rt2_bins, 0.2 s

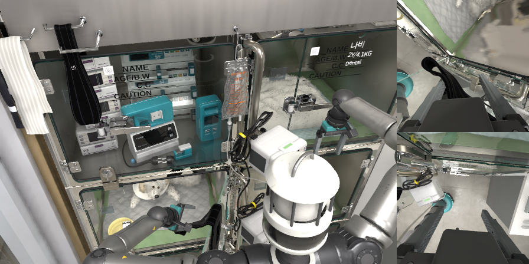R 418 -325 1467, 0 0 -100, 0 -100 0, 80. L 411 190 1229, 45 -51 -74, 61 -43 67, 70. Camera -350 279 2267, 77 -13 -63, -18 -98 -1

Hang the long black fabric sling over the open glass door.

0 128 128 128 128 128 128 0 129 142 143 128 128 126 1
